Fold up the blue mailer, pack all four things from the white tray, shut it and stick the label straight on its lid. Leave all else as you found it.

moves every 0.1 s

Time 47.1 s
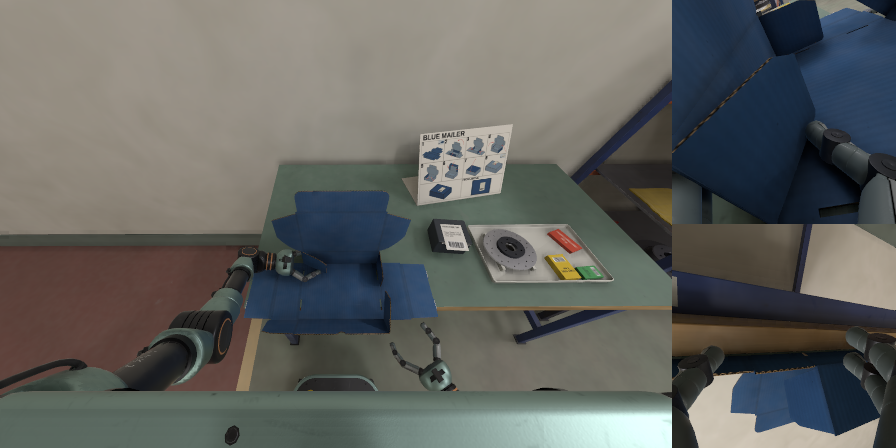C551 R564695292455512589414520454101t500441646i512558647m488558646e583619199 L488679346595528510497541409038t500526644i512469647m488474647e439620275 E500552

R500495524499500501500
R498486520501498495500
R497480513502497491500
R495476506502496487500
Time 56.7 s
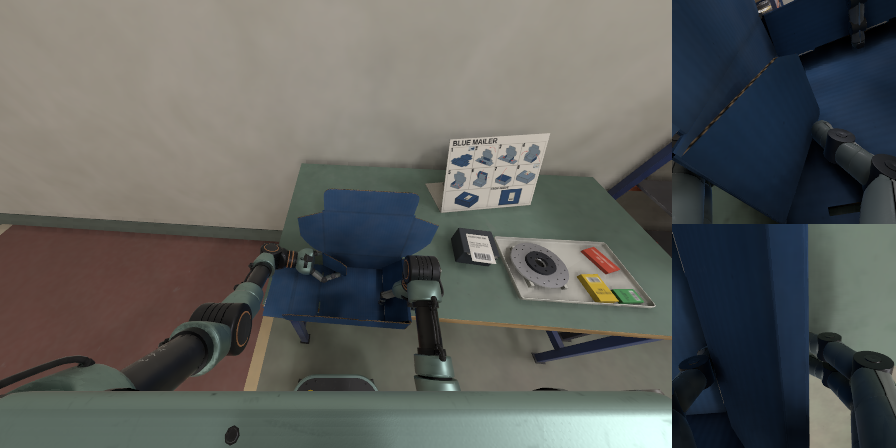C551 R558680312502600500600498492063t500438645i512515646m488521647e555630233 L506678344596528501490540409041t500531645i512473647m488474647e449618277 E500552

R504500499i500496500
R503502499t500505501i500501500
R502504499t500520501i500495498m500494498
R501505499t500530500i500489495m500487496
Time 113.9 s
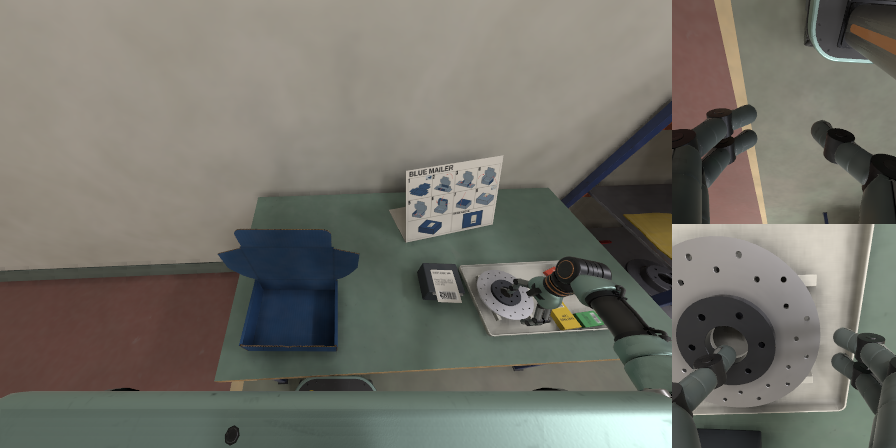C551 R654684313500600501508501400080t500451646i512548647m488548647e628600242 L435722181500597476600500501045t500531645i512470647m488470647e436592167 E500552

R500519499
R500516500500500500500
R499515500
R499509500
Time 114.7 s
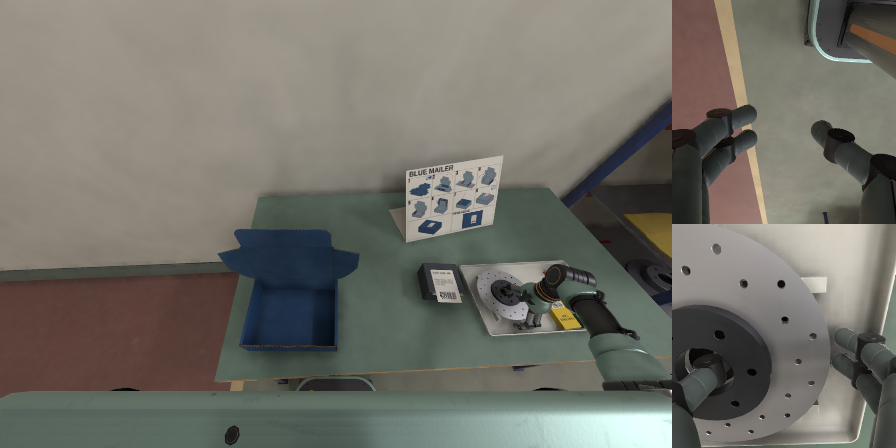C551 R654693313500600500508500400080t500451646i512548646m488548647e623605246 L435722181500597476600500501045t500531645i512470647m488470647e436592166 E500552

R499501500t500510492i500488489m500488489
Rt500512488i500488489
Rt500510487i500487486m500487486
Rt500511495i500499502m500499502
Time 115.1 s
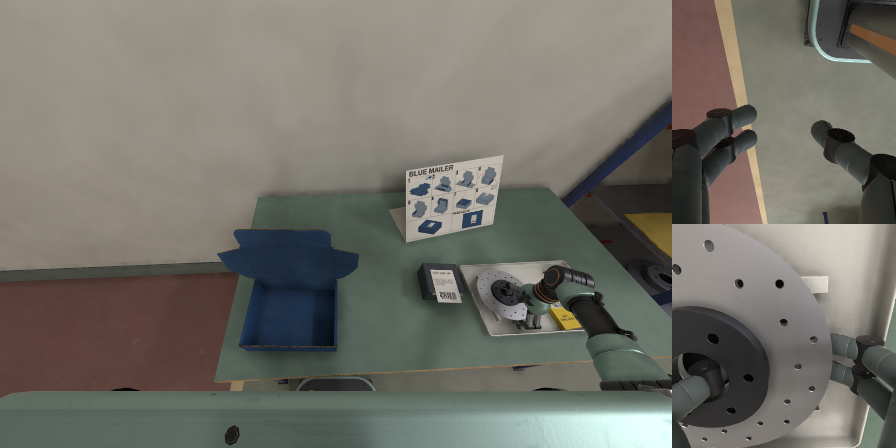C551 R654694312499600500507500400062t500459635i512537635m488537635e622606245 L435722181500597476600501501045t500531645i512470647m488470647e436591166 E500552

Rt500513502i500494504m500494504
Rt500518502i500489504m500489504
R499496499502500500500t500519500i500484499m500483499
R500498499503500500500t500519495i500484495m500483495
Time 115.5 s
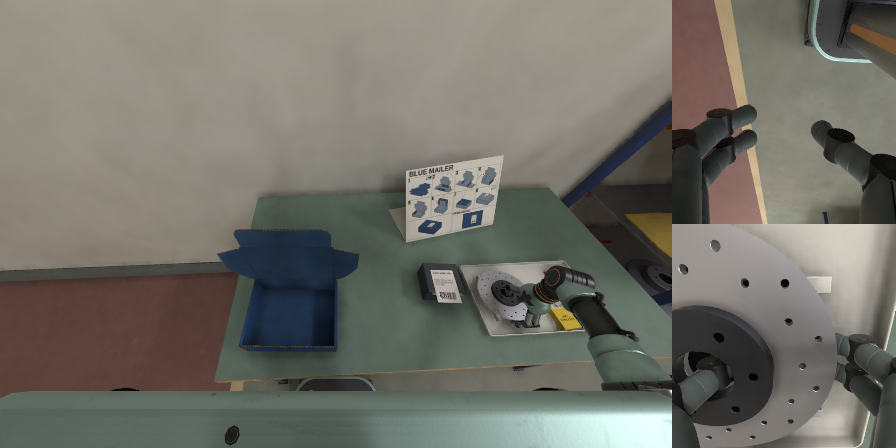C551 R654694312499600502508502400050t500466640i512533641m488533641e623605245 L435722181500597476600500501045t500531645i512470647m488470647e436591166 E500552

R500498499503500500500i500486495m500486495
R499498498502500500500i500491496m500492496
R499497498502500500500t500510495i500495498
R499497499
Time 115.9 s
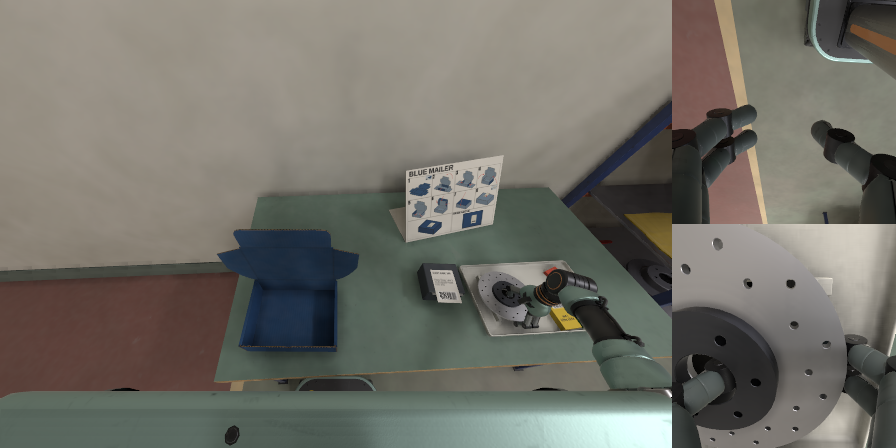C551 R654695312499600505508505400040t500470638i512528637m488528637e623605243 L435722181500597476600501501045t500531645i512470647m488470647e436591166 E500552

hold
hold
Rt500509495i500495498m500495498
Rt500509494i500495497m500495497
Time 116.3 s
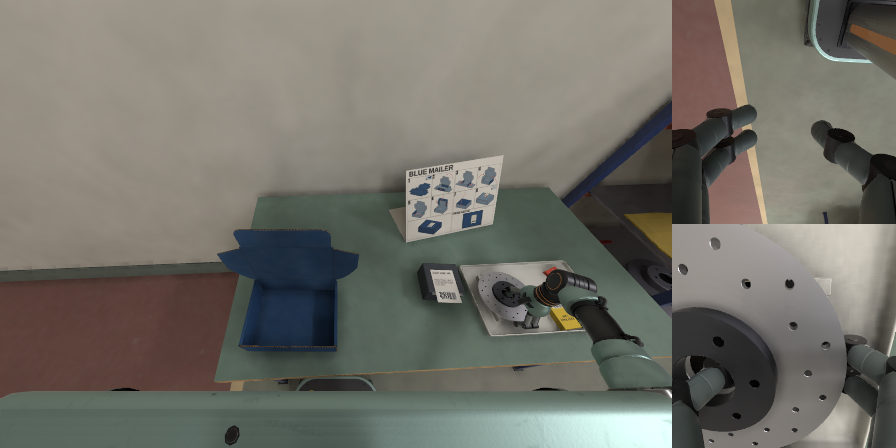C551 R654695312499600505508505400037t500473636i512526636m488527636e623605243 L435722181500597476600501501045t500531645i512470647m488470647e436591166 E500552

Rt500508494i500495496m500495496
Rt500512489i500489490m500489490
R499493500497500499500t500513488i500489491m500489491
R499491501493500499500t500518487i500486492m500486492
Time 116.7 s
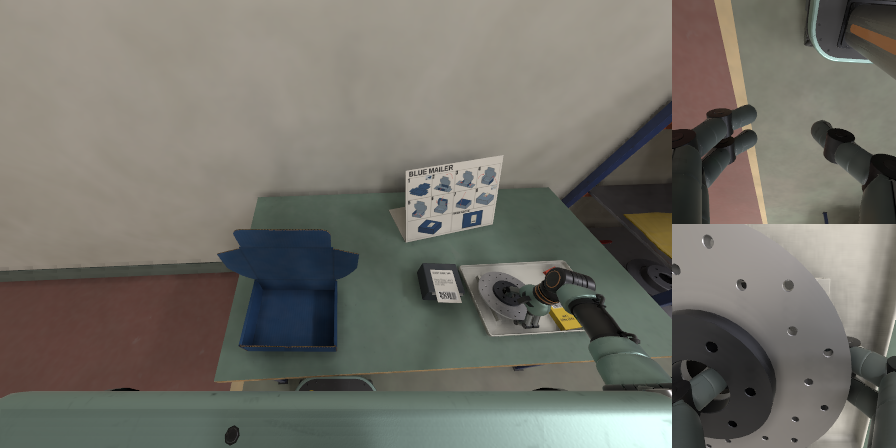C551 R654694312500600501508501400022t500480629i512518628m488518628e623605244 L435722181500597476600501501045t500531645i512470647m488470647e436592166 E500552

R499490502492500499500t500514492i500490497m500490497
R499491502492500499500t500509496i500494499
R499492502492500499500i500495500m500495500
R498493501492500499500t500506498i500494499m500494499
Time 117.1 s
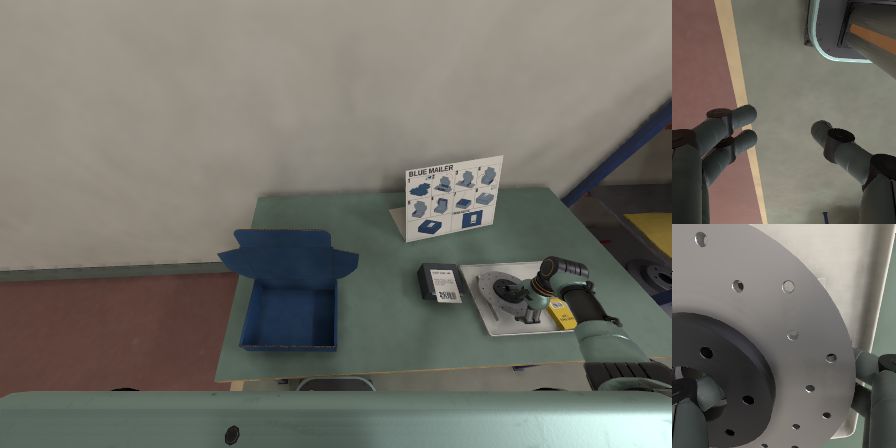C551 R654692313501599489507489401010t500487626i512514628m488514628e620606252 L435722181500597476600500501045t500531645i512470647m488470647e436592166 E500552

R499493502492500499500t500507497i500492498m500492498
R499493502493500500500t500509496i500492497m500491497
R498493503494500500500i500492497
R498493502494500499500t500510496i500493498
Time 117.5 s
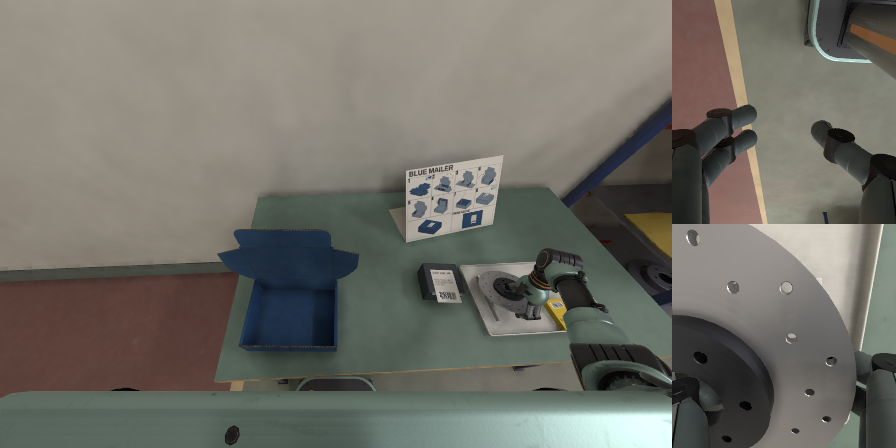C551 R654691313501598480507480402003t500489626i512509627m488510627e618607258 L435722181500597476600501501045t500531645i512470647m488470647e436592166 E500552

R498494501495500499500m500493498
R498495501
R498495501t500508497i500494498m500493498
R499495500499500500500
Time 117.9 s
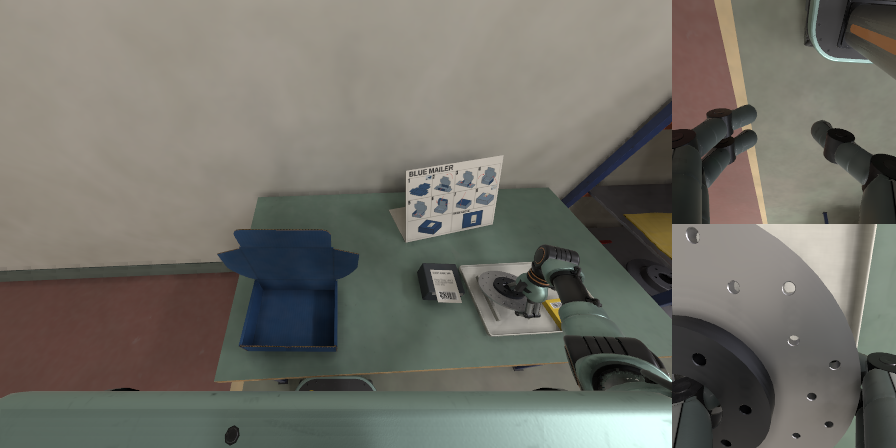C551 R654690313502597477507477403000t500493625i512506626m488506627e617607261 L435722181500597476600501501045t500531645i512470647m488470647e436592166 E500552

Rt500508497i500494499
Rm500494499
Rt500508496i500495499
Ri500494498
R499495500502500500500t500509496m500494498
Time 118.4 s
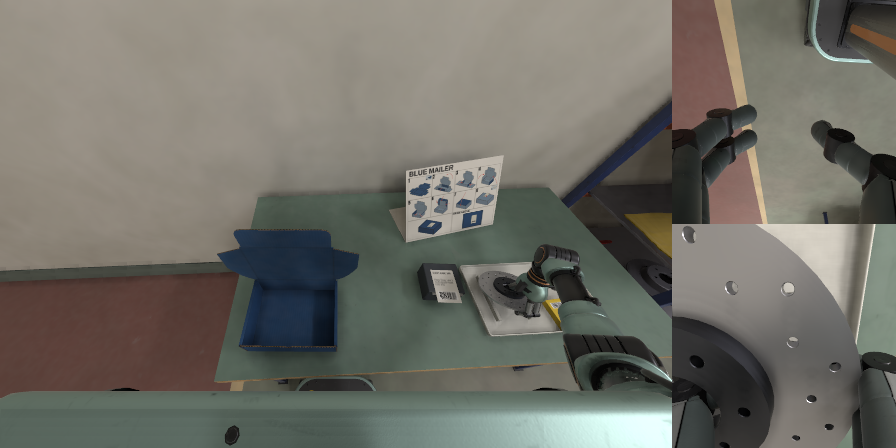C551 R654690313501597476507476403000t500494626i512504627m488504627e616606262 L435722181500597476600500501045t500531645i512470647m488470647e436591166 E500552

R500487500509500500500
R500477499516499500500
R494471499518494501500
R485473500515485503500t500510492i500495499
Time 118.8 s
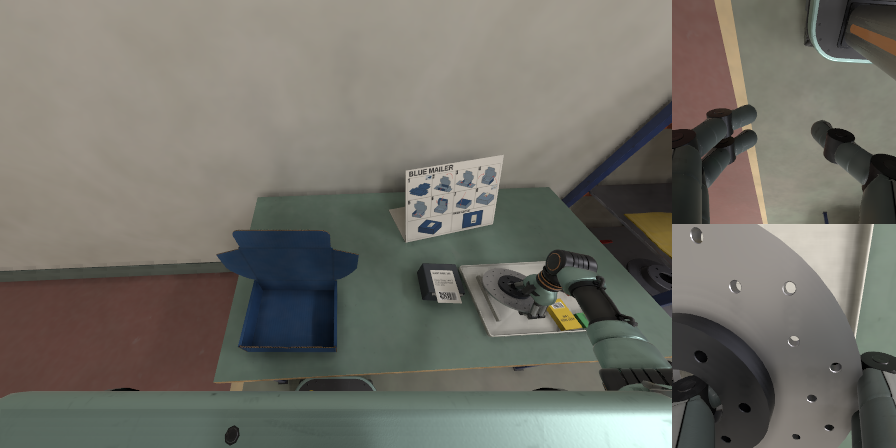C551 R654685312502599489509488401000t500493629i512503627m488504627e624603246 L435722180500597476600501501045t500531645i512470647m488470647e435591165 E500552

R479473501510478503500
R477478502505475502500
R478484503503475501500
R478488501502475501500
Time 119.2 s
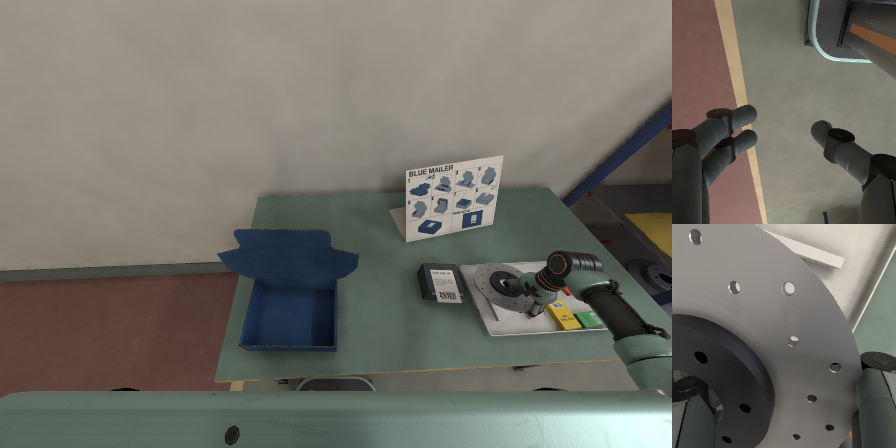C551 R645677313501600498544498410000t500493628i512504628m488504627e629598239 L435722181500597476600500501045t500531645i512470647m488470647e436592166 E500552

R479487501502475501500
R478487500502474501500
R478487500502475501500
R478487501502475502500
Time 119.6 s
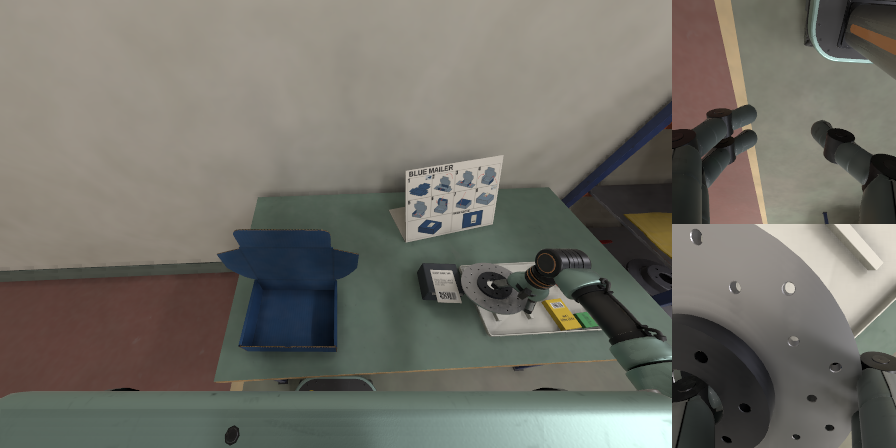C551 R637675313501600498571498430000t500493628i512504628m488504627e629598237 L435722181500597476600501501045t500531645i512470647m488470647e435592166 E500552

R479487501502475502500
R478487500502475502500
R478487500502475502500
R478487500501475502500t500511491m500496499
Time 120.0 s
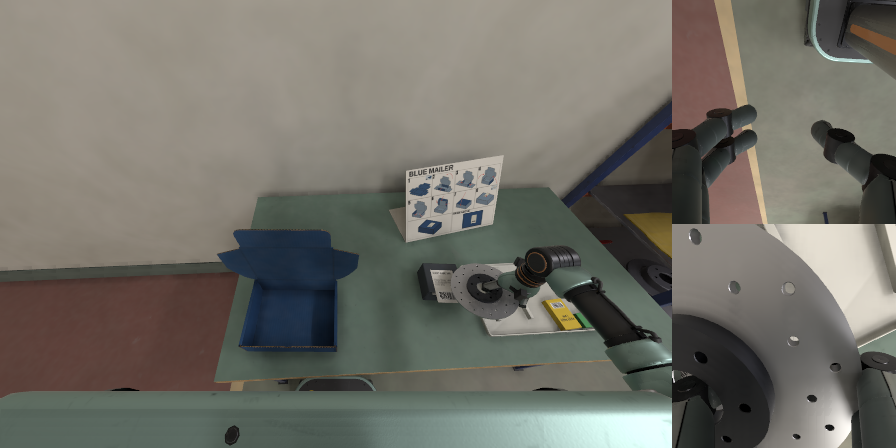C551 R628671313502600499594498465000t500493628i512504628m488504627e629599235 L435722181500597476600501501045t500531645i512470647m488470647e436591166 E500552

R478487500501475502500
R478487501501475503500
R482489501500481503500
R490492501500490502500
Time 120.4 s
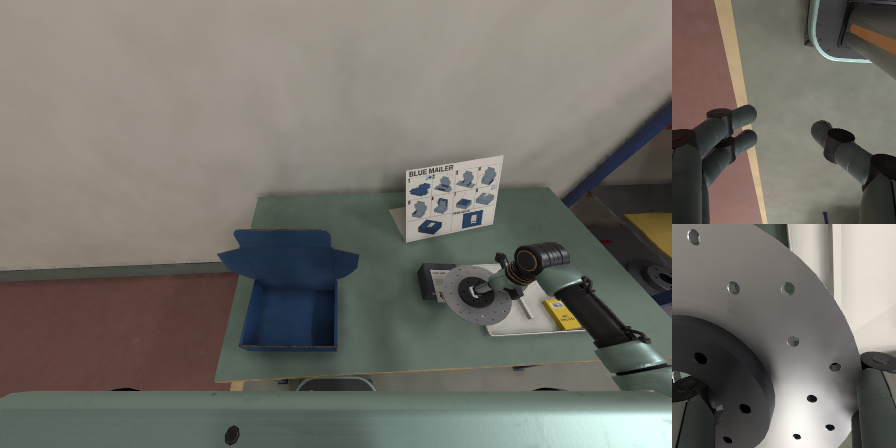C551 R620668314502600500600498499000t500493628i512504628m488504628e627601235 L435722181500597476600501501045t500531645i512470647m488470647e436591166 E500552

hold
hold
R499495500501501504500 B499500500
B492504500
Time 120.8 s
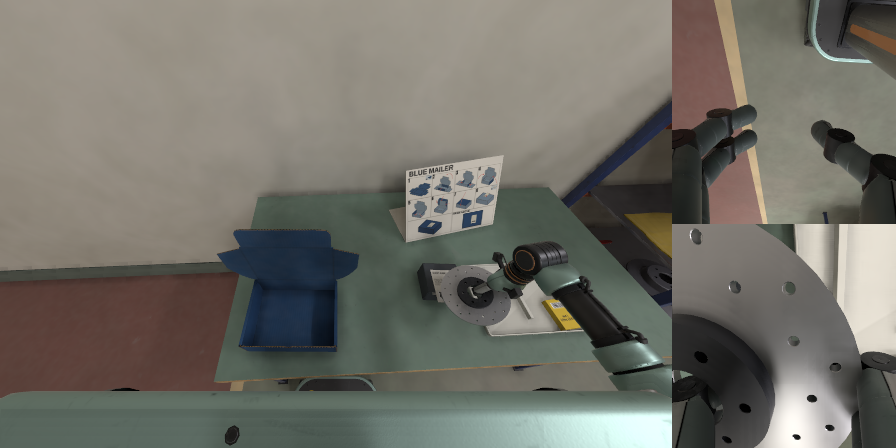C551 R620668314501600500600499501000t500493628i512504628m488504628e627601235 L435722181500597476600501501045t500531645i512470647m488470647e436591166 E500552

R498494499500500503500 B479510500
B465517500
B456522500
B451524500
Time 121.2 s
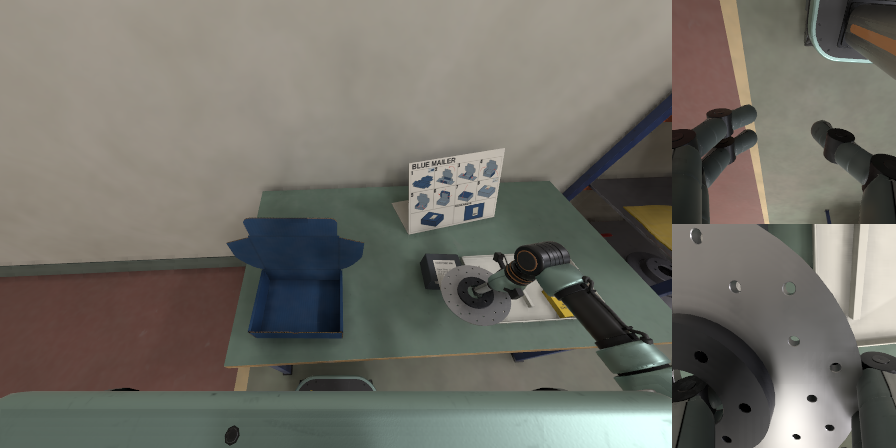C551 R619668313501600500600500501000t500493628i512504628m488504628e627600233 L434722179500597475600501501045t500531645i512470647m488470647e435591164 E500552

B452523500
R500497502500500503500 B456521500
B468516501
B482509501
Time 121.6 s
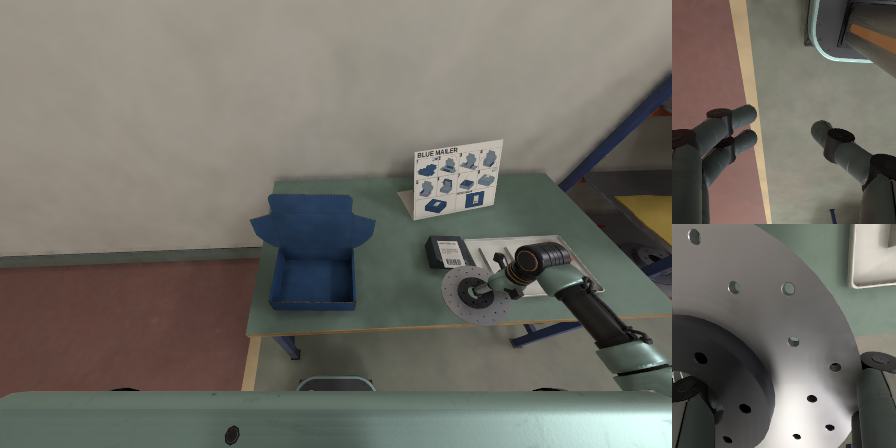C551 R620667315500600501600500501000t500493628i512504628m488504628e628600237 L435723182500597476600500501045t500531645i512470647m488470647e437592168 E500552

B497505500
B504510499
B507523500
B509536500
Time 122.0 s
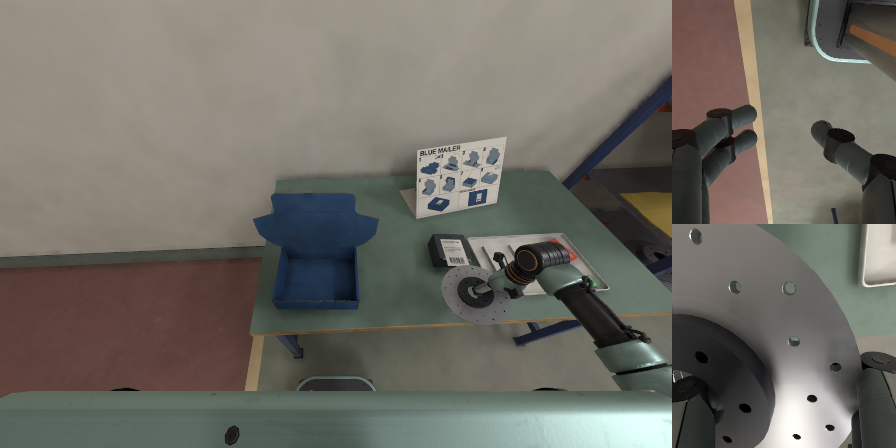C551 R618669314499600500600501501000t500493628i512504628m488504628e624601235 L433721181499597476600501502045t500531645i512470647m488470647e433592165 E500552

B511547500
B512555500
B514561500
B514561500
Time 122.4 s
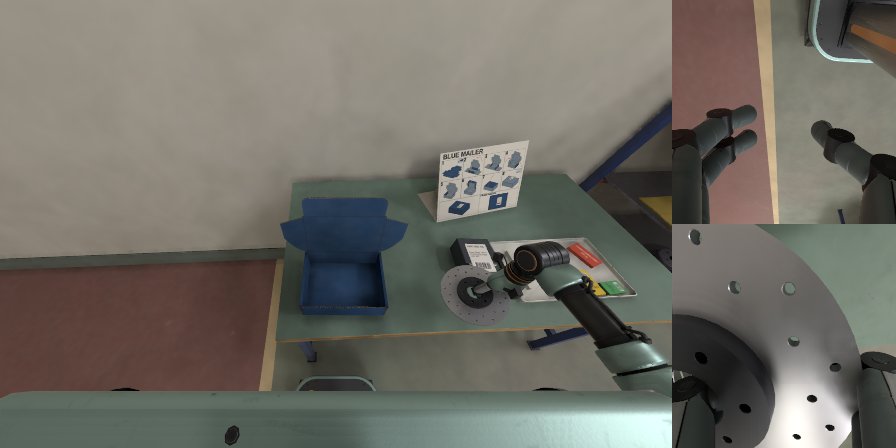C551 R619667314500600500600500501000t500493628i512504628m488504628e628601236 L435723181500597476600500501045t500531645i512470647m488470647e436592167 E500552

B514560500
Rt500511490i500496499m500496499 B514558500
B513553500
B511546500
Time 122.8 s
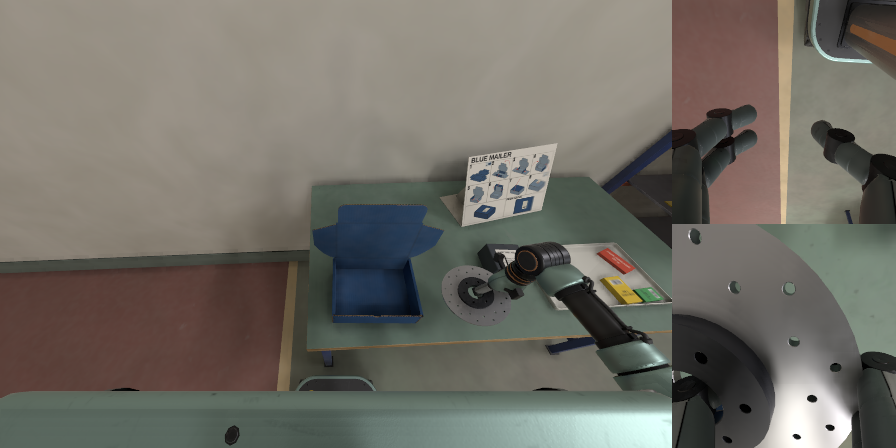C551 R620668314500600500600500501000t500493628i512504628m488504628e625600235 L435722181500597476600501501045t500531645i512470647m488470647e433591166 E500552

B508534500
B506524500
B503511500
hold
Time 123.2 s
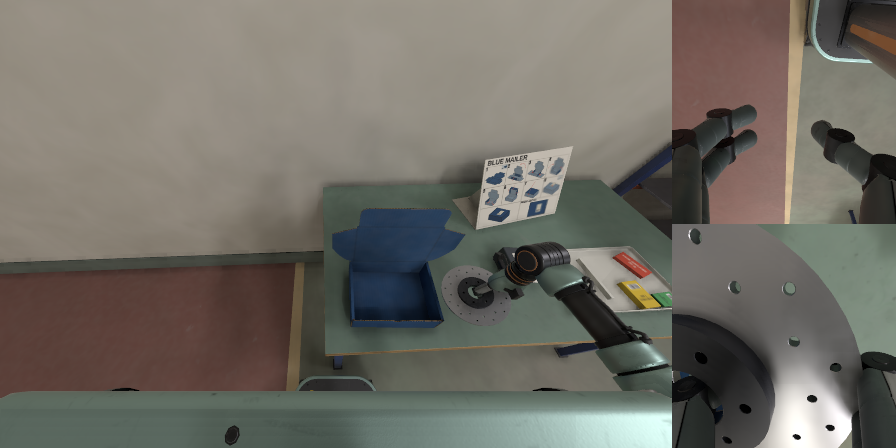C551 R621667313501600500600499501000t500494627i512504628m488504628e630600235 L436722180500597476600500501045t500531645i512470647m488470647e438591166 E500552

hold
R501495499500500503500
R497494500
hold
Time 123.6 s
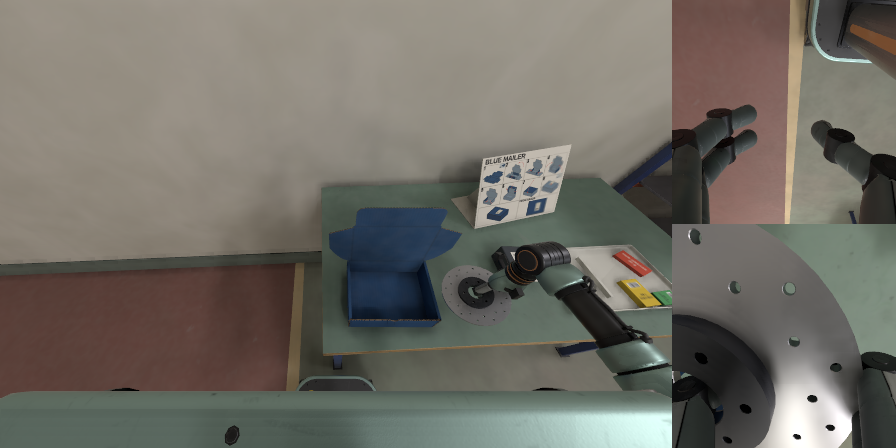C551 R619668314500600500600500501000t500494627i512504628m488505628e627600235 L434722181500597476600501501045t500531645i512470647m488470647e435592166 E500552

hold
hold
hold
R476495503
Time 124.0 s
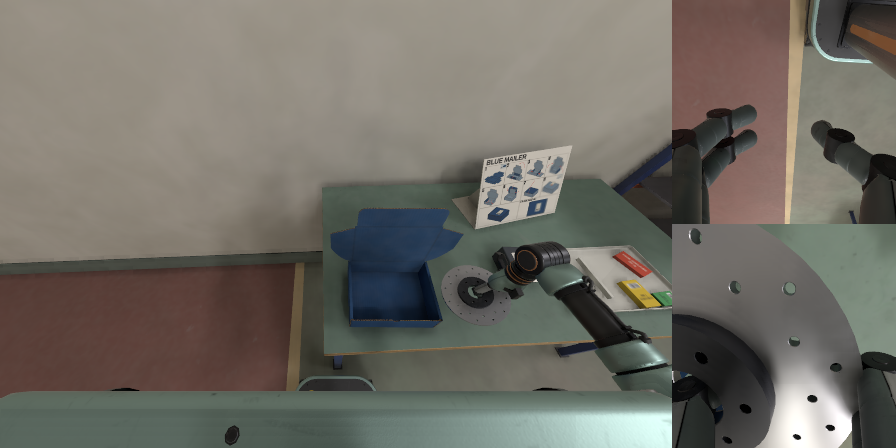C551 R620668314500600500600500501000t500494627i512504628m488505628e628601235 L435722181500597476600500501045t500531645i512470647m488470647e436592166 E500552

R451494508
R439493511
R439494511
R439495510
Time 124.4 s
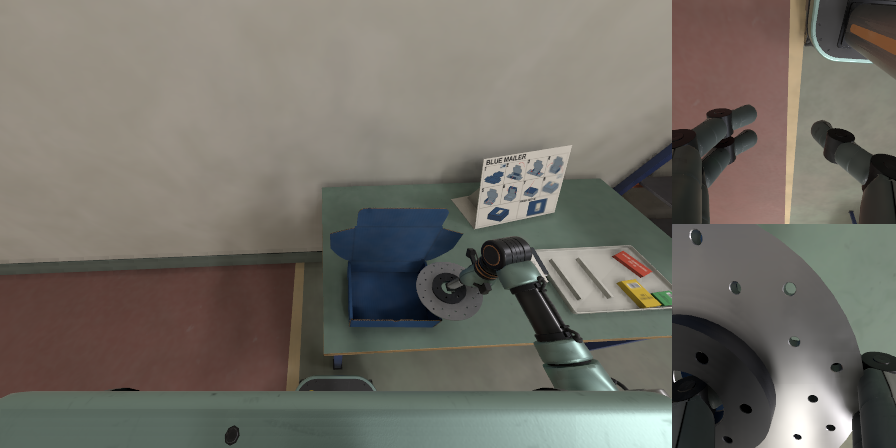C551 R598668317500600500600500501000t500494627i512505628m488505629e608618239 L435722181500597476600500501045t500531645i512470647m488470647e436591166 E500552

R441495510
R442495510 L500500499
R443495510
R443498509
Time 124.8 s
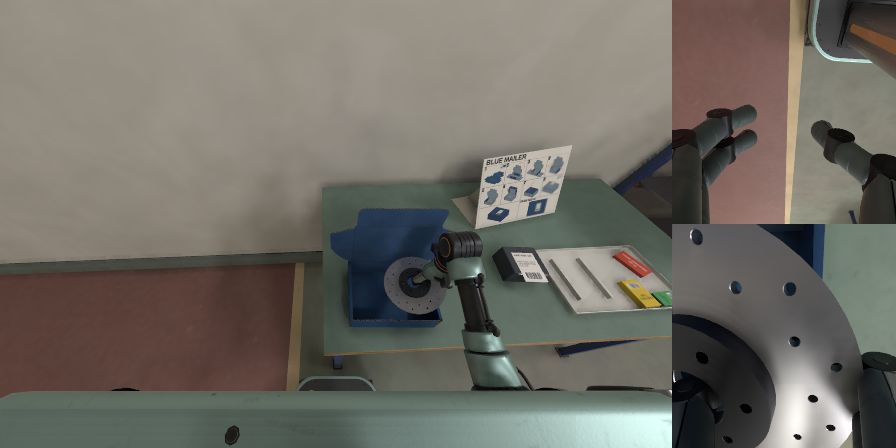C551 R576668321500600500600500501000t500494627i512505628m488505629e577629245 L435722181500597476600500501045t500531645i512470647m488470647e436592166 E500552

R448503508
R468516505
R488529501i500494498m500494498
R500537498
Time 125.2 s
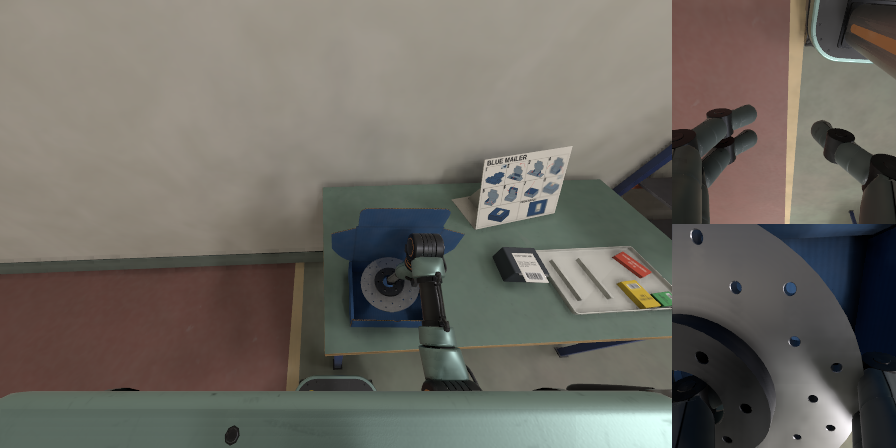C551 R560676324500600499600500501000t500494627i512505628m488505628e560630246 L436722181500597476600500501045t500531645i512470647m488470647e437592166 E500552

R502537498
R502531499
R500523500t500509494i500493496m500493496
R499517499
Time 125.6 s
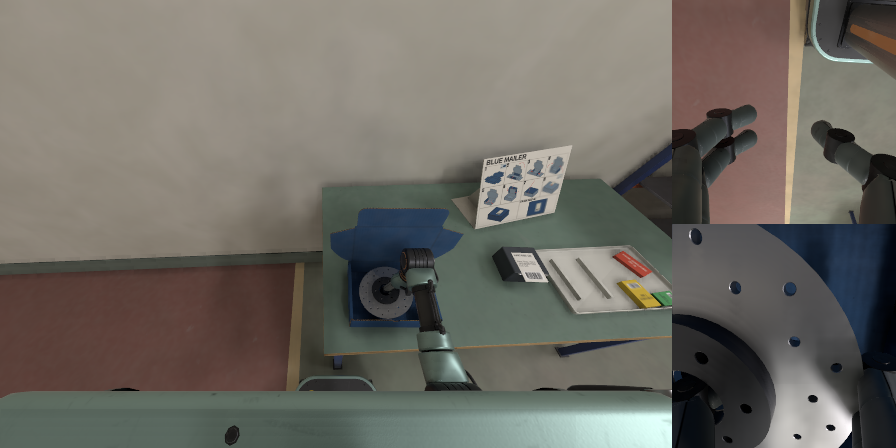C551 R559692324500600499600500501000t500494627i512504628m488505628e560630245 L435722181500597476600500501045t500531645i512470647m488470647e436592166 E500552

R499511499
R500504499
Ri500495498m500495498
hold
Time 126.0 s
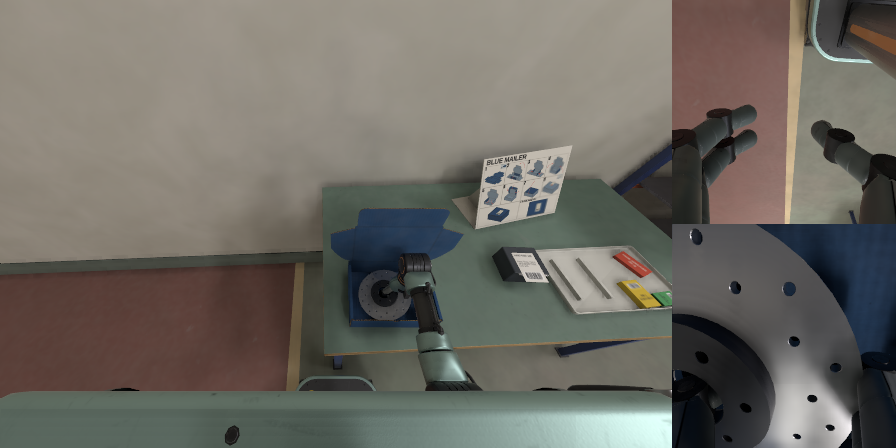C551 R559697324500600500600500501000t500493628i512504627m488504627e561630245 L435722181500597476600500501045t500531645i512470647m488470647e436592166 E500552

hold
hold
hold
R500499499500500500500t500505496i500497499m500497499
Rt500500499i500499500m500499500
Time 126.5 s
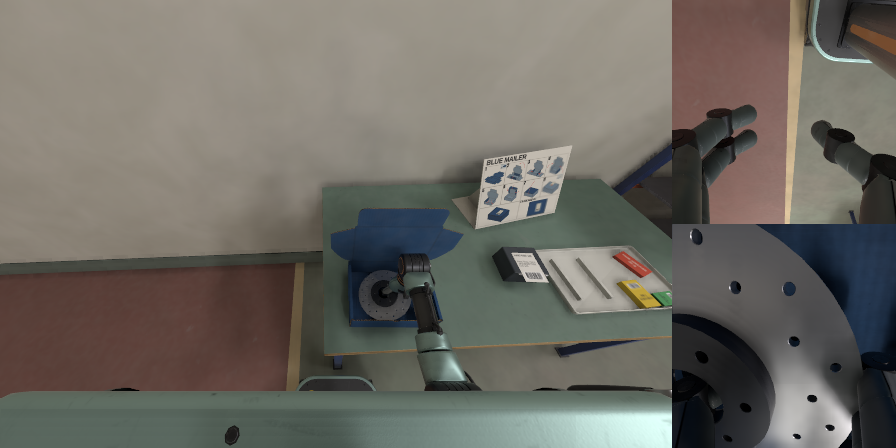C551 R559698324502600500600498501000t500493628i512504628m488504628e560630245 L435722181500597476600500501045t500531645i512470647m488470647e436592166 E500552

Rt500499500i500502500m500502500
Rt500498500i500503500m500503500
Rt500497500i500504500m500504500
Rt500493500i500509501m500509501
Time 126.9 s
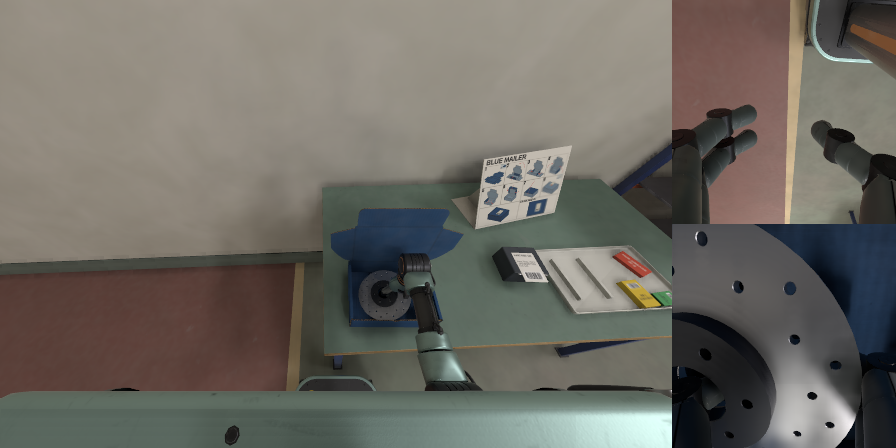C551 R559697324500600500600500501003t500488629i512508628m488508628e561630245 L435722181500597476600500501045t500531645i512470647m488470647e437592166 E500552

Rt500482501i500520501m500515501
Rt500474501i500530504m500525503
Rt500470509i500540514m500540514
Rt500458513i500528515m500536515
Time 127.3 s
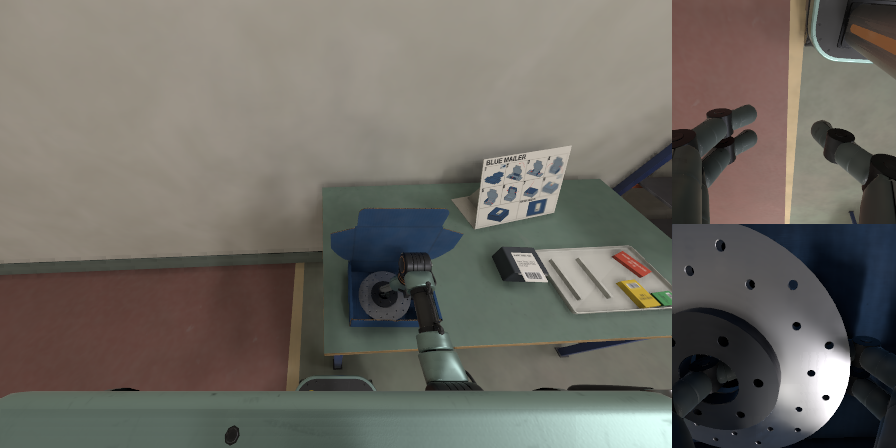C551 R559695325500600501600500501059t500460635i512538637m488535637e561630246 L435723181500597476600500501045t500531645i512470647m488470647e437592167 E500552

Rt500464510i500519513m500523513
Rt500485507i500512508m500515508
Rt500498503i500508504m500510504
Rt500501502i500503502m500504502
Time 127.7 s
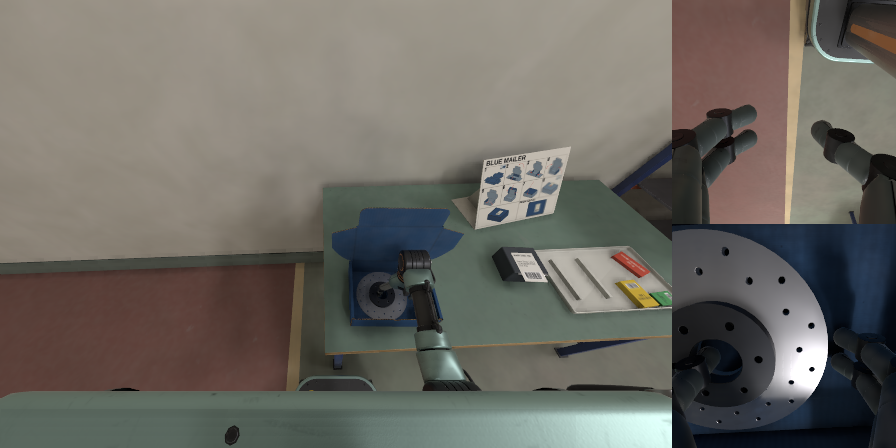C551 R559693326502600501600498501092t500439645i512549647m488548647e561630247 L436723181500597476600500501045t500531645i512470647m488470647e438592168 E500552

Rt500508501i500501500m500502500
Rt500511501m500501500
Rt500515501i500495500m500496500
R504513497499500502500t500523500i500488500m500489500
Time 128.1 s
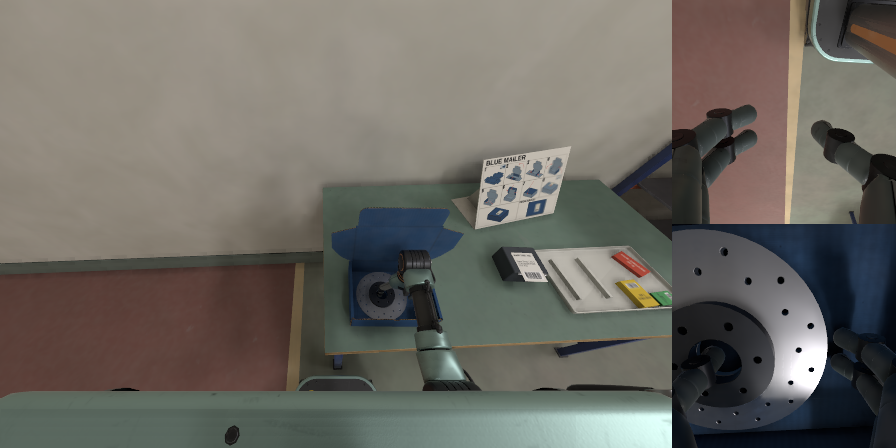C551 R559693326501600501600499501089t500442645i512548646m488547646e561630247 L436723181500597476600500501045t500531645i512470647m488470647e438592168 E500552

R503512497t500525500i500487500m500488500
R502510497t500518501i500492501m500492501
R502508497t500510501i500496501m500496501
R501506497t500503500i500501501m500500501
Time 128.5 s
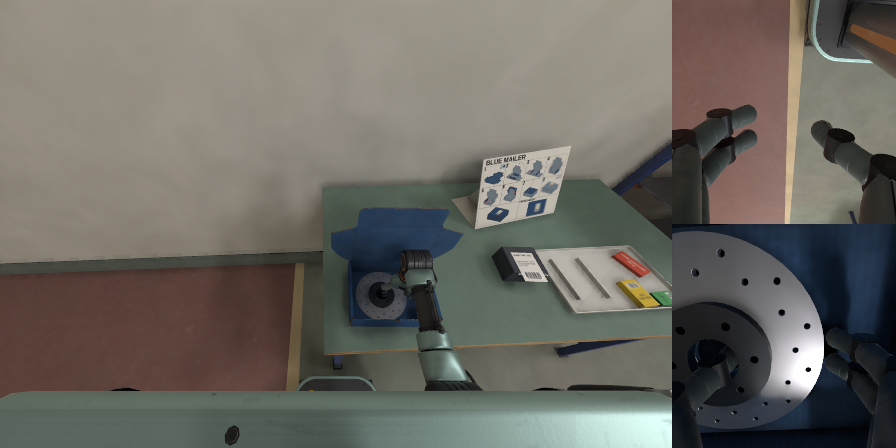C551 R559693326500600501600500501070t500456646i512542646m488542646e561630246 L436723181500597476600500501045t500531645i512470647m488470647e437592167 E500552

R501504497t500501500i500497500m500496498
R501503497i500497498m500495496
R501501497t500499500m500496496
R501500497i500499497m500499497
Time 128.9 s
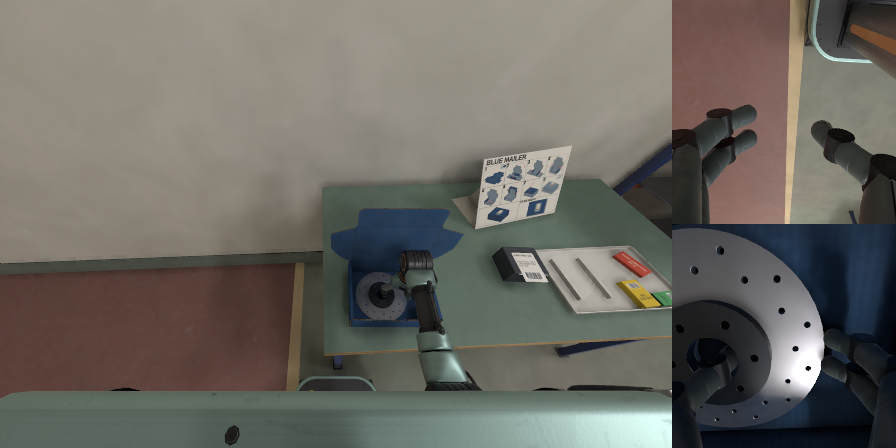C551 R559693325500600500600500501066t500455646i512539645m488538642e561630245 L435722181500597476600500501045t500531645i512470647m488470647e437592166 E500552

R501499498t500498500i500502499m500502499
R500498499i500502499m500502499
R500486499t500495500i500509503m500509505
R500464500t500496500i500508503
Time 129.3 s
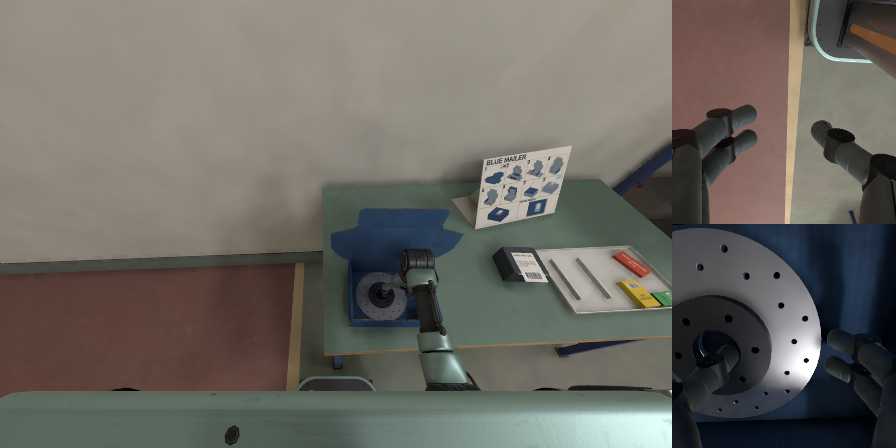C551 R559688324500600500600500501075t500452646i512545645m488544644e561630245 L435722181500597476600500501045t500531645i512470647m488470647e437592166 E500552

R500448500m500508504
R500443500m500503501
R500457500
R500478500
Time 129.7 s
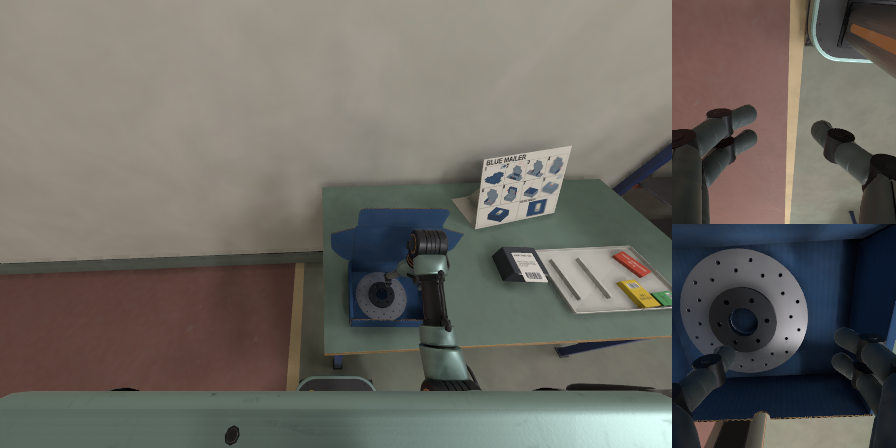C551 R559668324500600501600500501081t500450646i512549647m488548646e559630247 L435722181500597476600500501045t500531645i512470647m488470647e437592166 E500552

hold
hold
hold
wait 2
R502500500
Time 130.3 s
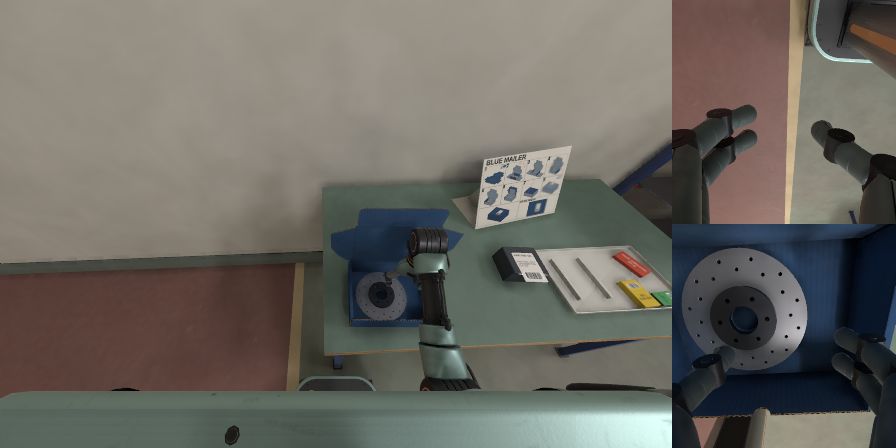C551 R559668324500600500600500501081t500450646i512549647m488548646e559630247 L435722181500597476600500501045t500531645i512470647m488470647e437592166 E500552

hold
hold
hold
R500500500t500499500i500501500m500501500
Rt500492501i500507501m500508501
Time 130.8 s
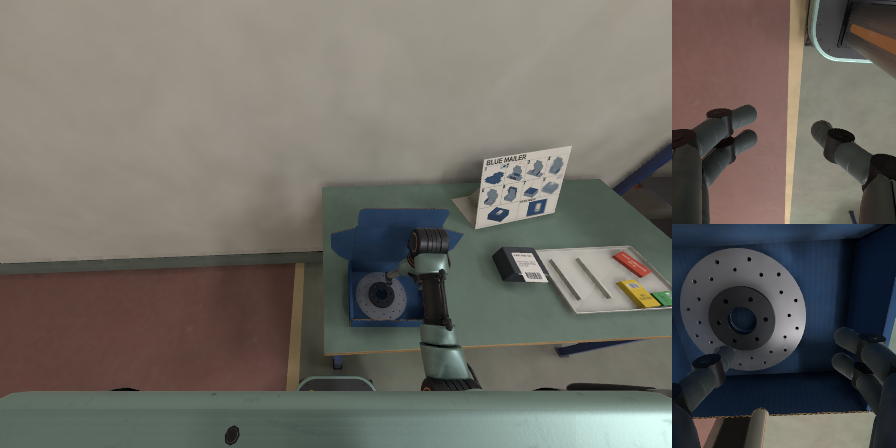C551 R560668324500600500600500501082t500450646i512549647m488549647e560630247 L435722181500597476600500501045t500531645i512470647m488470647e437592166 E500552

Rt500483502i500512502m500517502
Rt500479500i500521500m500518501
Rt500483499i500515500m500517499
Ri500513498m500510498
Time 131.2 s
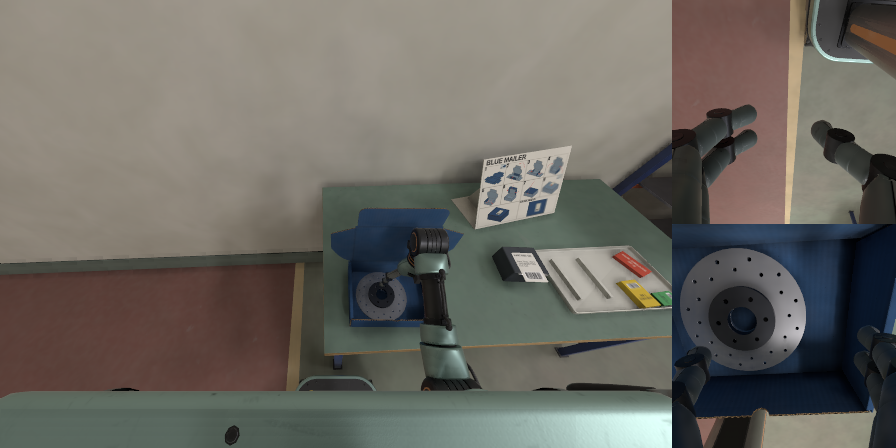C551 R560668324500600500600500501125t500428646i512569648m488570647e560630247 L435722181500597476600500501045t500531645i512470647m488470647e437592166 E500552

Rt500495499i500506499m500506499
hold
hold
R527500498500497500500t500509500i500491500m500491500
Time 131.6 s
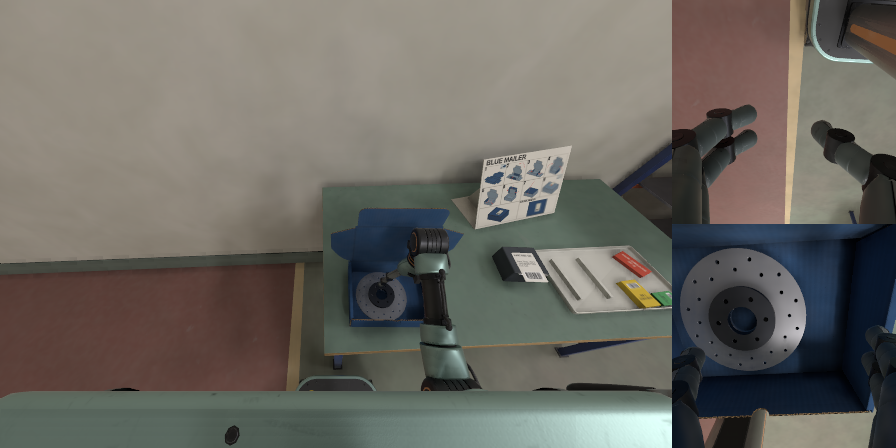C551 R560668324500600500600500501126t500425645i512574647m488574647e560630247 L435722181500597476600500501045t500531645i512470647m488470647e437592166 E500552

R555499495500494500500t500512500i500488500m500488500
R568499494500493500500t500512500i500489500m500489500
R567499494500494501500t500509499i500490499m500490499
R567499494500493500500t500507500i500489500m500489500
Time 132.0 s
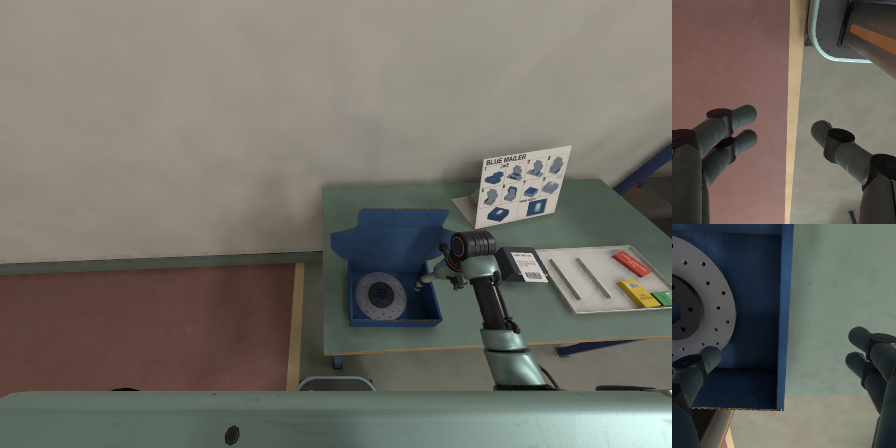C551 R588668322500600500599500511102t500439646i512558647m488558647e590626245 L435722181500597476600500501045t500531645i512470647m488470647e436592166 E500552

R565498494500493500500t500506500i500489500m500489500
R563498494500493500500t500506500i500488500m500488500
R560498495500494500500t500507500i500490500m500490500
R537499497t500507500i500496500m500496500
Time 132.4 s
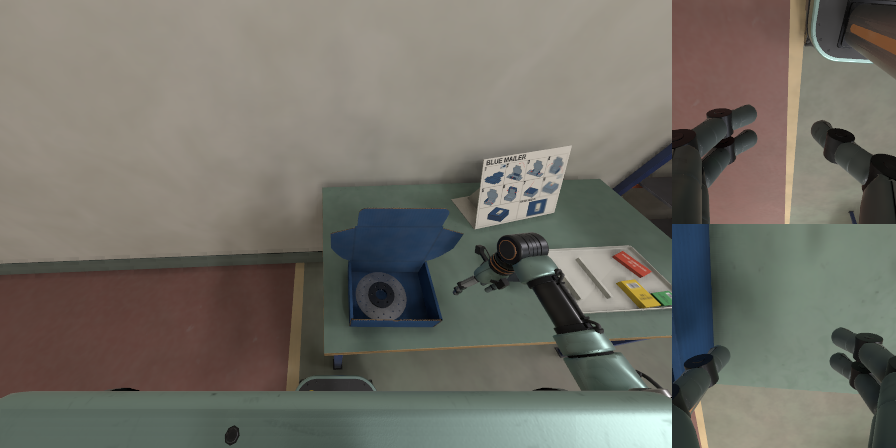C551 R615668320500600500598500520082t500447646i512546647m488546647e618611242 L435722181500597476600500501045t500531645i512470647m488470647e436592166 E500552

R513499499500499500500t500508500i500497500m500497500
Rt500498500
Rt500505500i500491499m500491499
Rt500503500i500499500m500499500
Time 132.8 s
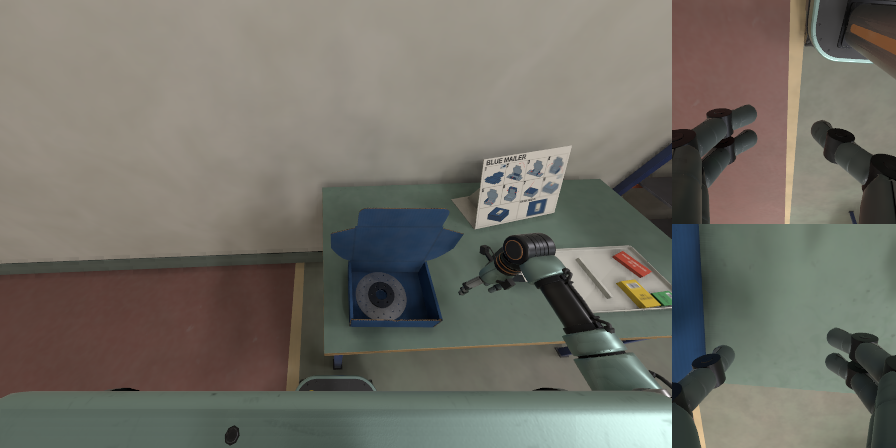C551 R616668320500600500598500521073t500451646i512541646m488541646e621608241 L435722181500597476600500501045t500531645i512470647m488470647e437592166 E500552

Rt500506500
hold
R499500500
hold
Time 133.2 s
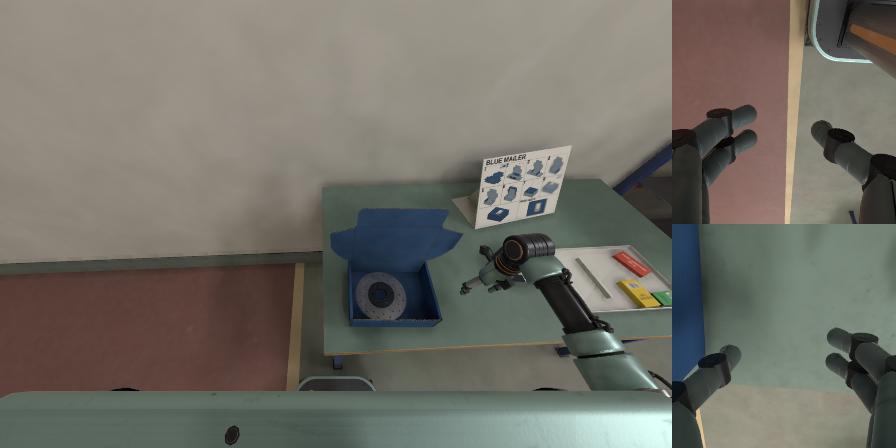C551 R615668320500600500598500521071t500455646i512543647m488543647e620609241 L435722181500597476600500501045t500531645i512470647m488470647e436592166 E500552

R498499500
hold
hold
B499497500
